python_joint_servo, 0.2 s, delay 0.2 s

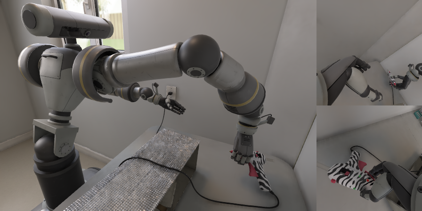R joints 50 110 -69 86 -69 59 -40, 356 -671 106, 48 13 -87, -84 -20 -50, 33, tips 13 15 104, 18 61 105, 3 61 105, -10 54 101, -23 59 92. L joints 84 -3 -88 89 48 -21 109, 469 -355 193, -54 -82 -18, -83 48 27, 70, tips 13 2 104, 17 -80 107, 3 -81 105, -10 -81 102, -22 -79 90. Torso joints 170. Camera -242 -615 516, 82 43 -38, 47 -88 1
right.servo_j([0.880, 1.911, -1.207, 1.498, -1.209, 1.022, -0.694])
right.gripper.move(0.033)
right.move_thumb(0.013, 0.015, 0.104)
right.move_index(0.018, 0.061, 0.105)
right.move_middle(0.003, 0.061, 0.105)
right.move_ring(-0.010, 0.054, 0.101)
right.move_little(-0.023, 0.059, 0.092)
left.servo_j([1.469, -0.050, -1.530, 1.551, 0.840, -0.375, 1.906])
left.gripper.move(0.070)
left.move_thumb(0.013, 0.002, 0.104)
left.move_index(0.017, -0.080, 0.107)
left.move_middle(0.003, -0.081, 0.105)
left.move_ring(-0.010, -0.081, 0.102)
left.move_little(-0.022, -0.079, 0.090)
torso.move(0.170)

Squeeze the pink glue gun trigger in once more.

right.servo_j([0.718, 1.765, -1.044, 1.470, -1.583, 1.151, -0.301])
right.gripper.move(0.018)
right.move_thumb(0.013, 0.045, 0.094)
right.move_index(0.017, 0.048, 0.102)
right.move_middle(0.004, 0.047, 0.101)
right.move_ring(-0.009, 0.052, 0.100)
right.move_little(-0.023, 0.060, 0.091)
left.servo_j([1.470, -0.051, -1.531, 1.550, 0.841, -0.374, 1.906])
left.move_index(0.018, -0.084, 0.105)
left.move_middle(0.004, -0.082, 0.105)
left.move_little(-0.023, -0.082, 0.089)
